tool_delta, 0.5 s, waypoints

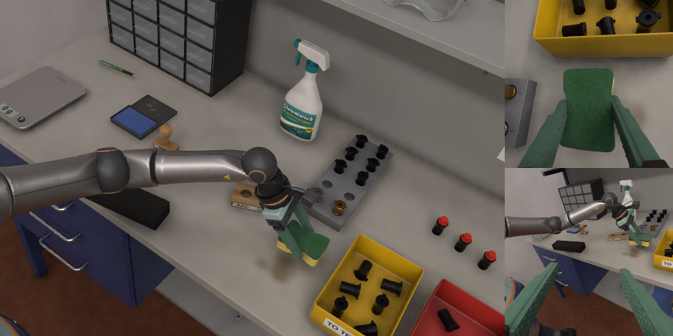R 33 640 181, -13 28 95, 95 31 4, 80. L 203 859 614, 51 85 -11, -42 14 -90, 52. Camera 917, 8 72 69, 99 -11 0

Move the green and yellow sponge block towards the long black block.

R500500500 L445585456498500503499
